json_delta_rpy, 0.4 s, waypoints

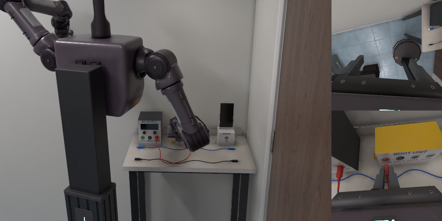R 520 -140 58, 66 20 -73, 29 -96 0, 10. L 374 414 452, 0 0 -100, 0 -100 0, 110. Base. Camera -1119 -699 874, 87 34 -35, 35 -94 -1

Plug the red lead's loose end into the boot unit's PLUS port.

{"right": {"position": {"x": 16.7, "y": 5.4, "z": 0.5}, "rotation": {"roll": 0.2, "pitch": -0.2, "yaw": 0.2}, "grip": 0.00}, "left": {"position": {"x": -0.5, "y": 0.2, "z": 0.1}, "rotation": {"roll": 0.0, "pitch": 0.1, "yaw": 0.0}}, "base": {"forward": -0.3, "left": -0.1, "turn_left": -0.1}}
